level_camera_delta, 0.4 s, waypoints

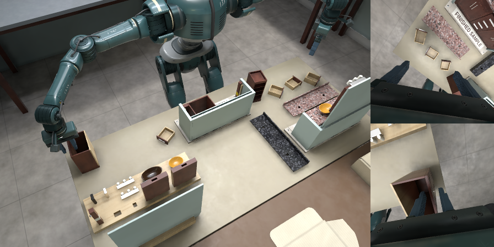R -449 903 543, 0 100 -1, -90 -1 -43, 32. L 596 779 1012, -1 100 -1, -52 -1 -85, 110. Base. Camera 1039, 0 81 59, 100 0 0

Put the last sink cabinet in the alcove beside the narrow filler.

R500500500500500500468 L500500500
